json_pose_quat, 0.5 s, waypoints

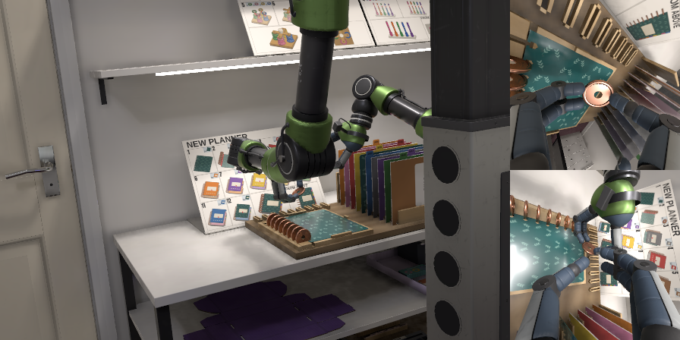R 514 -1 980, 52 59 -63, 75 4 66, 15, tips 0 -17 145, 12 16 147, -12 16 147. L 567 52 886, 3 -55 -84, 43 -75 51, 31, tips 0 27 129, 12 -21 130, -12 -21 130. Base. Camera -832 767 1295, 90 -38 -21, -40 -91 -8
{"right": {"position": [0.514, -0.001, 0.980], "rotation": [0.032, 0.544, 0.719, 0.432], "gripper": 0.015, "thumb": [0.000, -0.017, 0.145], "index": [0.012, 0.016, 0.147], "middle": [-0.012, 0.016, 0.147]}, "left": {"position": [0.567, 0.052, 0.886], "rotation": [0.282, 0.934, 0.214, -0.048], "gripper": 0.031, "thumb": [0.000, 0.027, 0.129], "index": [0.012, -0.021, 0.130], "middle": [-0.012, -0.021, 0.130]}, "base": [0.000, 0.000, 0.000]}

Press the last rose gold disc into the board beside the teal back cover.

{"right": {"position": [0.502, 0.005, 0.985], "rotation": [-0.041, 0.695, 0.583, 0.419], "middle": [-0.012, 0.015, 0.146]}, "left": {"position": [0.552, 0.057, 0.898], "rotation": [0.347, 0.899, 0.259, -0.060], "gripper": 0.016, "thumb": [0.000, 0.024, 0.128], "index": [0.012, -0.019, 0.129], "middle": [-0.012, -0.019, 0.129]}}
